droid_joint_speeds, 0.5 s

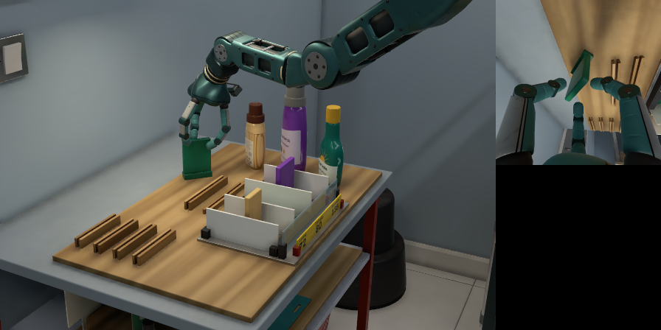R joints 49 46 48 -7 -52 -146, 513 -451 969, 27 7 -96, -27 96 0, 46, tips 0 -31 152, 27 16 153, -27 16 152. Torso joints 787. Base. Camera 490 1038 1519, -6 -92 -38, -100 6 0

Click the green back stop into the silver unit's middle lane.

[0.00, 0.02, -0.14, -0.01, 0.12, 0.02, 0.81, 0.000, 0.016, 0.000, -0.013, -0.007, 0.000, 0.013, -0.007, 0.000, 0.000, 0.000, 0.000, 0.000]
